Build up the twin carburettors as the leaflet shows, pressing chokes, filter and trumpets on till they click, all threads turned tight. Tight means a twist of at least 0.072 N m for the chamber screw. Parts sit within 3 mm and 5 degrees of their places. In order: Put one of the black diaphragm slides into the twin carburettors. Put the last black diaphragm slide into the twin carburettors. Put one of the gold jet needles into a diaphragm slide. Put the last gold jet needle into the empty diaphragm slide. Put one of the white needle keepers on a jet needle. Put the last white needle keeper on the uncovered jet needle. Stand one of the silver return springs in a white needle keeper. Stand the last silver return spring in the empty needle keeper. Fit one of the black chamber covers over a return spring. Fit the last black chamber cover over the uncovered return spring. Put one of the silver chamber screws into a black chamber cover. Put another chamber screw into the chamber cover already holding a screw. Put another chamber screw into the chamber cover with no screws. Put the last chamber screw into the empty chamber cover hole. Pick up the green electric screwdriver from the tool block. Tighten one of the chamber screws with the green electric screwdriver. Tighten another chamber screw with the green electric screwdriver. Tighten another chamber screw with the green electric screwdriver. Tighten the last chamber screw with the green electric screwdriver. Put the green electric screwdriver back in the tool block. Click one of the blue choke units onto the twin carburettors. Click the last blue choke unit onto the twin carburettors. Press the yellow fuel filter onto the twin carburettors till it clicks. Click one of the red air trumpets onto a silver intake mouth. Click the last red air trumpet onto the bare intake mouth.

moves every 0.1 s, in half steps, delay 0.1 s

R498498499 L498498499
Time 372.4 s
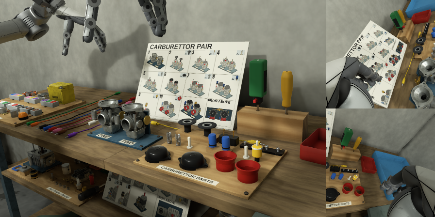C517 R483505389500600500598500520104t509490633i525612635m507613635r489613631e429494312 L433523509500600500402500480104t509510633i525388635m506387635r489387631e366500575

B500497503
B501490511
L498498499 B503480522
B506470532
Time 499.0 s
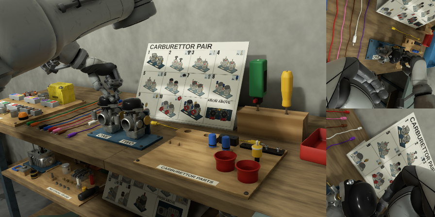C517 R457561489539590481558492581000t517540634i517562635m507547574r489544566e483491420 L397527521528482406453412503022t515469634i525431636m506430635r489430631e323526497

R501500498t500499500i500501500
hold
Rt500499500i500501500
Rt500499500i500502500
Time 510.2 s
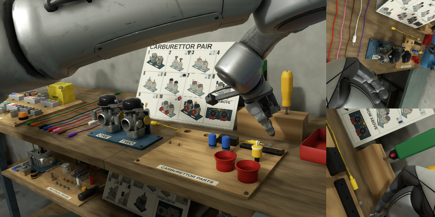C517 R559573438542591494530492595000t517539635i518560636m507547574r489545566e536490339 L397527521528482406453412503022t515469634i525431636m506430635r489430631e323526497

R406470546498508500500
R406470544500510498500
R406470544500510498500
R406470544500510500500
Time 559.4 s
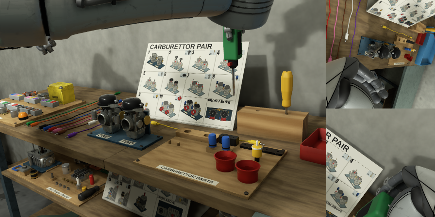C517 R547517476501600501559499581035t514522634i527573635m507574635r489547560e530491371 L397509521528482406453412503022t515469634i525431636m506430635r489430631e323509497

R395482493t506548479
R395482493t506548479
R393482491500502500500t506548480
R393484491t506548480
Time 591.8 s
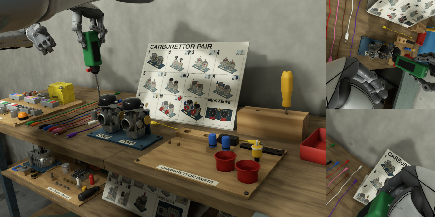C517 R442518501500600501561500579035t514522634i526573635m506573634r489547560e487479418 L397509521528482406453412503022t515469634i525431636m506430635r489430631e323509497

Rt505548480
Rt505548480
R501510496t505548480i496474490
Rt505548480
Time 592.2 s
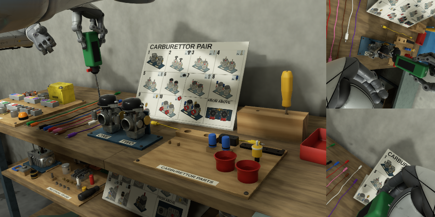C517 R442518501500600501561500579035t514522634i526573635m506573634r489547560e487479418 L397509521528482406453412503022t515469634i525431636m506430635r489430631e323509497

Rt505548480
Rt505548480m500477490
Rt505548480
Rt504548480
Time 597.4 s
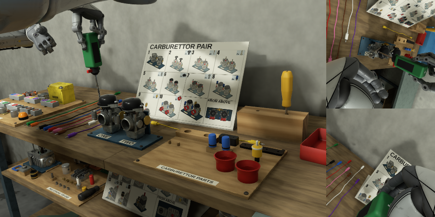C517 R442519501500600500557500582035t514522634i525573635m507573634r489547560e488479418 L397510521528482406453412503022t515469634i525431636m506430635r489430631e323509497

R501490496500496500500t505548480
R501484496t504548481
R503466495500498500500t504548480
R508450492t504548480
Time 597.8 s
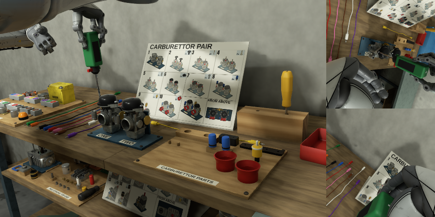C517 R442516501500600500556500583035t514522634i525573636m506573635r489547560e489478417 L397510522528482406453412503022t515469634i525431636m506430635r489430631e323509497

R536458487t504548480
R570474485t504548480
R598490480t504548480
R608498478t504548480e565520455
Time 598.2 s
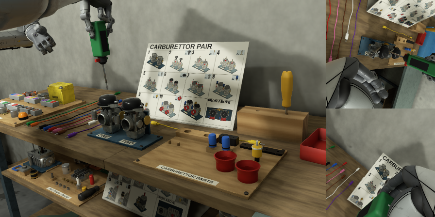C517 R455510499500600500555500583035t514522634i525573636m506573635r489547560e497475411 L397510521528482406453412503022t515469634i525431636m506430635r489430631e323509497

R609502475500502500500t504548480
R607504476t504548480
R607504476t503548480
R607506476t503548480
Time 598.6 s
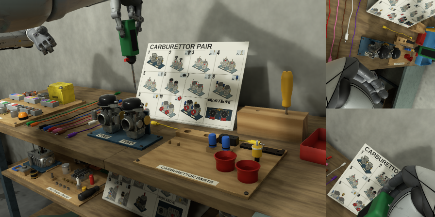C517 R479512494500600500556500583035t514522634i525573636m506573635r489547560e511479400 L397510521528482406453412503022t515469634i525431636m506430635r489430631e323509497

R607508476t503548480
R609510475500502500500t503548480e540524453
R607508476t503548480
R608508478t503548480
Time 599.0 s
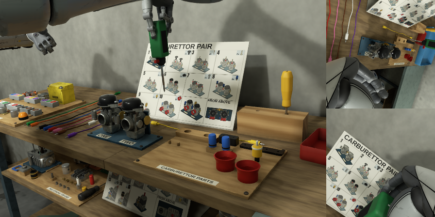C517 R502514489500600500557500582035t514522634i525573636m506573635r489547560e520482389 L398510521528482406453412503022t515469634i525431636m506430635r489430631e323509497

R608508478t503548480
R607508476t502548480
R607510476t502548481
R607508476502502500500t502548481
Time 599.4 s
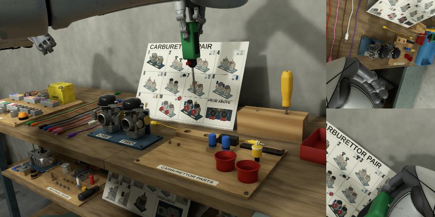C517 R523516486500600499557501582035t514522634i525573636m506573635r489547560e525484381 L397510521528482406453412503022t515469634i525431636m506430635r489430631e323509497

R607510476t502548480
R607508476t502548480
R605508476t502548481
R605508476500502500500t502548481
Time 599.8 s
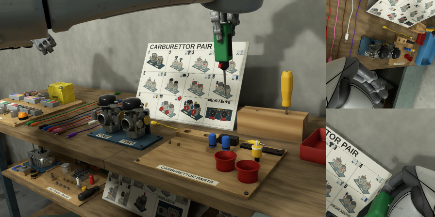C517 R546519481500600500557500582035t514522634i525573636m506573635r489547560e528486375 L397510521528482406453412503022t515469634i525431636m506430635r489430631e323509497

R598514478t502548481
R584522481t501548481
R552530487t501548481
R523534492t501548481
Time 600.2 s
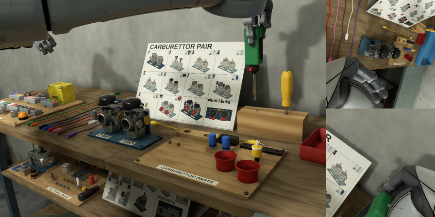C517 R567525477499600499558501582035t514522634i525573636m506573635r489547560e529489374 L398510521528482406453412503022t515469634i525431636m506430635r489430631e323509497

R505520497t501548481e496522509
R499504496t501548481
Rt501548481
Rt501548481
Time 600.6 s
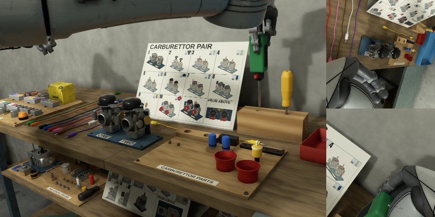C517 R568528477500600500558501582035t514522634i525573635m506573635r489547560e529491373 L398510521528482406453412503022t515469634i525431636m506430635r489430631e323509497

Rt501548481
Rt500548481
Rt500548481
R498496499t500548481
Rt500548481
Rt500548481
Rt500548481
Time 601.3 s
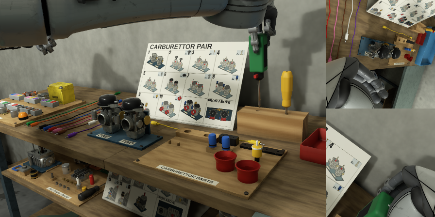C517 R568528477500600500558500582035t514522634i525573635m506573635r489547560e529491374 L398510521528482406453412503022t515469634i525431636m506430635r489430631e323509497

Rt500548481
R497498497t500548481
R494506499t499548481
R492514500t499548481
R494520499t499548481
R497526497t499548481
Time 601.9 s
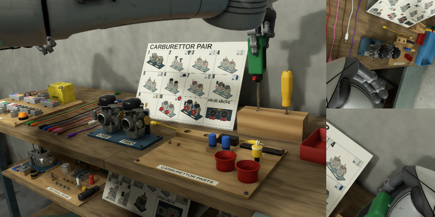C517 R567531477500600500558500582035t514521634i525573635m506573635r489547560e529493374 L397510521528482406453412503022t515469634i525431636m506430635r489430631e323509497

R499536496t499548481
R499544496t499548481
R499546496t499548481
R497542497t498548481
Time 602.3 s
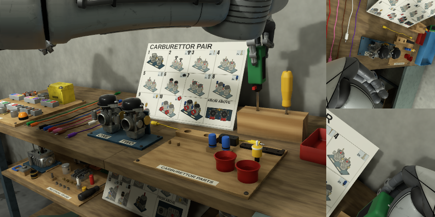C517 R567540477500600500558501582035t514521634i525573635m506573635r489547560e529498373 L398510521528482406453412503022t515469634i525431636m506430635r489430631e323509497

R497530497t498548481
R499518496t498548481
Rt498548481
Rt498548481
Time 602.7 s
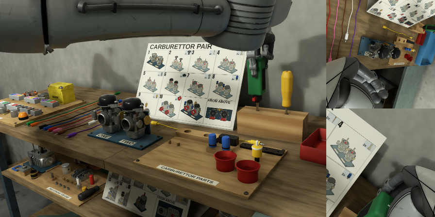C517 R567546477500600500558500582035t514521634i525573635m506573635r489547560e529500373 L398509521528482406453412503022t515469634i525431636m506430635r489430631e323509497

Rt498548481
Rt498548481
R497500497t497528492i499486496m500487495
Rt500503500i500499500m500499500
R499502496t500499500i500501500m500501500
hold
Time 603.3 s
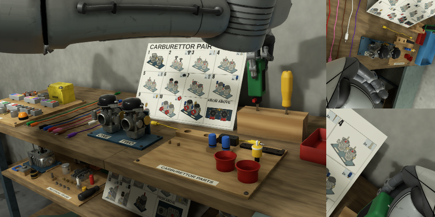C517 R567546477500600500558500582039t513519634i525574636m506574635r489547560e529501373 L397509521528482406453412503022t515469634i525431636m506430635r489430631e323509497

Rt500500499i500501500m500501500
Ri500501500
Rt500497500i500504500m500504500
Rt499496500i500508500m500509500r500498505
Rt499495500i500510499m501511500r500497507
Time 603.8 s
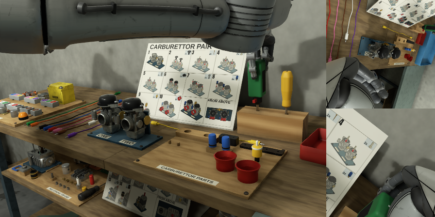C517 R567547477500600500558500582046t513516633i525579636m506579635r489546561e529501373 L397510521528482406453412503022t515469634i525431636m506430635r489430631e323509497

Rt500498500m501507500r500497507
Ri500504500r500499506
R499488496t500501500
R499468496r500500503
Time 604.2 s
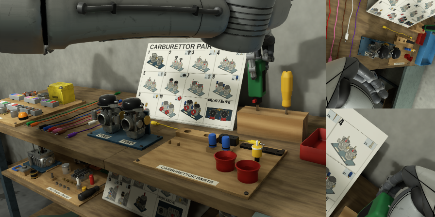C517 R567546477500600500558501582056t513514633i525587635m507586635r489544570e529500373 L397510521528482406453412503022t515469634i525431636m506430635r489430631e323509497

R499448496
R497436497t500501501
R498436499
R500446498
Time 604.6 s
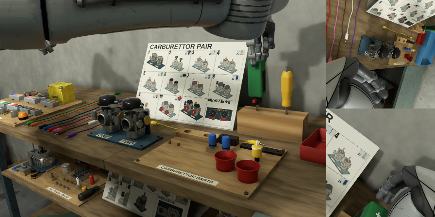C517 R567536477500600500558500582055t513515634i525586636m507586635r489543571e529496373 L397509521528482406453412503022t515469634i525431636m506430635r489430631e323509497

R501460496
R501480496
hold
hold
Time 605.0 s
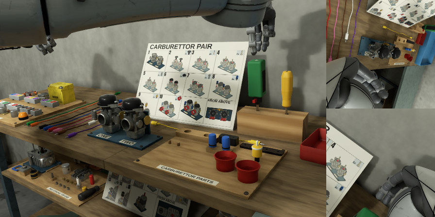C517 R567529477500600500558500582054t513516634i525586636m507586635r489543571e529491374 L398510521528482406453412503022t515469634i525431636m506430635r489430631e323509497

hold
hold
R499500496
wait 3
Rt500499500i500501500
Rt499495500i499507501m499489496
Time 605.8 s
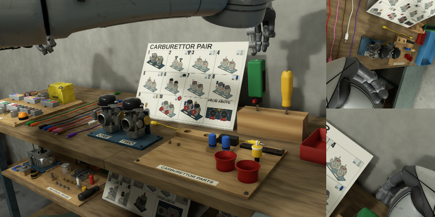C517 R567529477500600500558500582055t513515634i525587636m507586635r489543571e529491374 L397510521528482406453412503022t515469634i525431636m506430635r489430631e323509497

Rt498486501i496516501m498473481
Rt497479500i494521500m499465461
Rt497480498i493518497m501473456
Ri495510498m501488467
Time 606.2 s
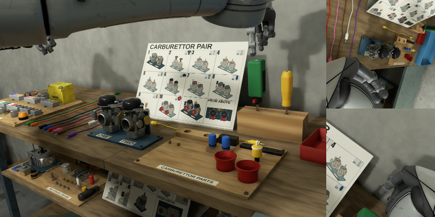C517 R567529477500600500558500582068t509495634i519608636m506550597r489543571e529491374 L397510521528482406453412503022t515469634i525431636m506430635r489430631e323509497

Rm501497484
Rm500500493
hold
Rm500500499
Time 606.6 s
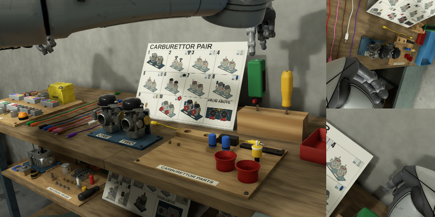C517 R567529477500600500558500582073t509490633i517612634m506547580r489543571e529491374 L397510521528482406453412503022t515469634i525431636m506430635r489430631e323509497

hold
R493498489t501506501i500492501
R483498471t501509501i499489501
R469498450t502512501i500487501
R454498429t502511500i500489500e525512428
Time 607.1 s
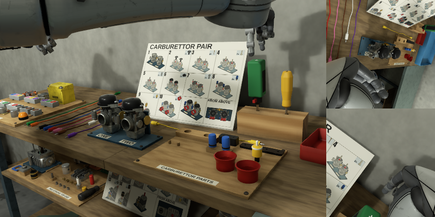C517 R564529474500600500558500582061t510497634i516603635m506547580r489543571e532492367 L397510522528482406453412503022t515469634i525431636m506430635r489430631e323509497

R444498417500502500500t502511500i500490500e525512418
R441498412t502510500i500490500
R439504412499502502500t502510500i500490500
R436516417t502510500i500489500
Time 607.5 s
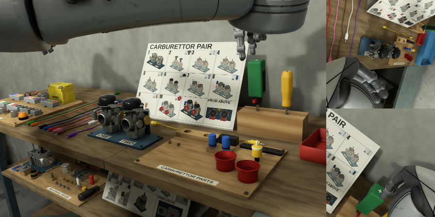C517 R554529459501600500559499581044t512509634i516591635m506547580r489543571e536493352 L397509521528482406453412503022t515469634i525431636m506430635r489430631e323509497

R436538431499502502500t502510500i500489500
R441564455t502508500i500490500
R449586476499502502500t501507500i500495500
R454594489t500499500i500499500
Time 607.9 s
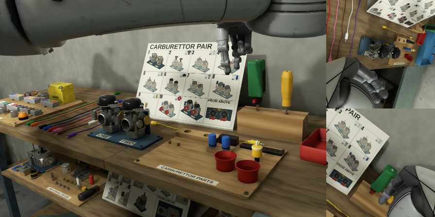C517 R539540445501600501560499580024t514522634i517577636m506547580r489543571e537496338 L397509521528482406453412503022t515469634i525431636m506430635r489430631e323509497

R458594496t500508498i501488497m500500499r500500499
R458590498t500499500i500499500m500501500r500500501
R464574496500502500500t500502500i499500500e493548512
R474554496t500506500i500496500r501500500
